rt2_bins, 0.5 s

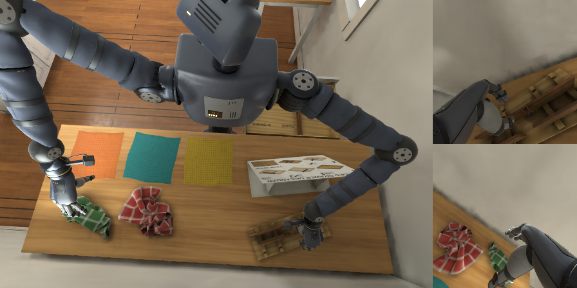R 415 -448 497, 0 0 -100, 100 0 0, 96, tips 15 -12 123, 21 106 124, 4 106 125, -13 107 122, -28 104 102. L 528 372 261, 0 0 -100, -94 -34 0, 34, tips 15 -22 124, 23 -72 125, 6 -72 126, -10 -40 66, -22 -39 60. Base. Camera 431 -12 1202, -30 -1 -95, -6 100 1

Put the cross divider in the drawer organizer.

0 128 128 128 128 128 128 0 128 128 128 128 128 128 128 128 128 128 128 128 128 128 128 128 128 99 128 128 128 164 128 128 128 128 128 128 128 128 128 128 128 128 128 128 128 128 128 128
